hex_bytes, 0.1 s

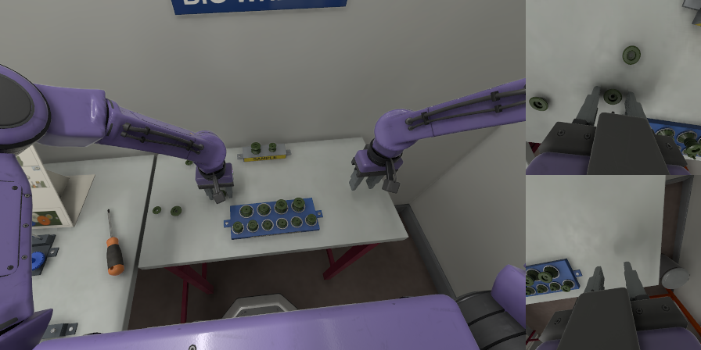R 272 545 332, 0 100 0, 99 0 11, 38. L -129 622 343, 0 100 0, 99 0 11, 47. Base. Head -6 57. Camera 637, 0 84 55, 100 0 0

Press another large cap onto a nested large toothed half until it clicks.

80080080080080080098280B801800800800800ECB800800800800800
